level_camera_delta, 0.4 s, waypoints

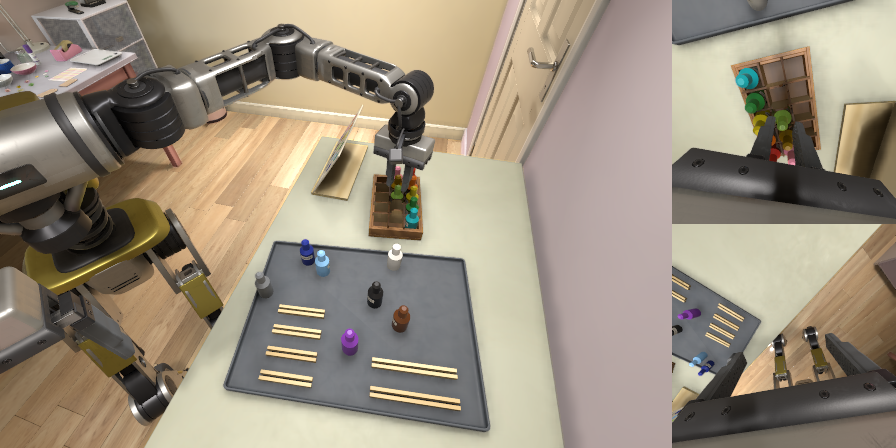R -268 293 69, 0 100 0, -79 0 -62, 110. L 122 468 528, 0 100 1, -84 0 55, 26. Base. Camera 560, -3 75 66, 100 4 0

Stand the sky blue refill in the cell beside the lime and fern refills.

R500500500 L405487399500445499500 B500500500
